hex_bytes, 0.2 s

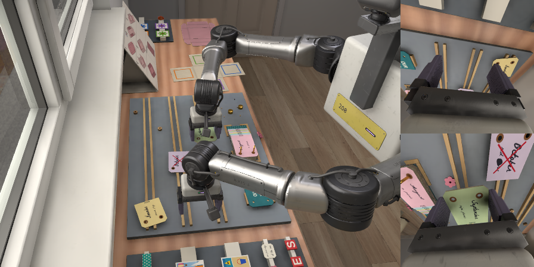R 39 793 890, -1 100 0, -98 0 -18, 75. L 21 779 586, 0 100 0, -99 0 -13, 88. Base. Camera 894, 2 66 75, 100 -3 0

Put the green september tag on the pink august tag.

8915DA8067FF81C824434800800800800800800102800800800
